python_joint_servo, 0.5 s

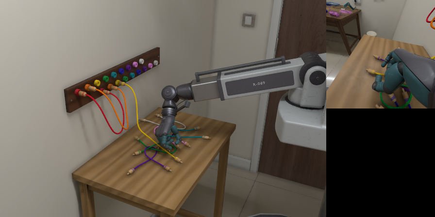R joints -13 75 90 41 -81 -60, 515 244 51, -44 6 -89, 28 96 -7, 12, tips 17 26 104, 17 69 106, 7 36 87, -8 32 78, -18 32 70. Torso joints 703. Base. Camera 74 1376 784, 36 -83 -42, -91 -40 1
arm.servo_j([-0.220, 1.301, 0.090, 0.721, -1.411, -1.055])
arm.gripper.move(0.012)
arm.move_thumb(0.017, 0.026, 0.104)
arm.move_index(0.017, 0.069, 0.106)
arm.move_middle(0.007, 0.036, 0.087)
arm.move_ring(-0.008, 0.032, 0.078)
arm.move_little(-0.018, 0.032, 0.070)
torso.move(0.703)
base.move(0.000, 0.000, 0.000)

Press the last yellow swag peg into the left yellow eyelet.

arm.servo_j([-0.225, 1.278, 0.087, 0.718, -1.388, -1.074])
arm.move_thumb(0.017, 0.027, 0.104)
arm.move_little(-0.018, 0.032, 0.071)
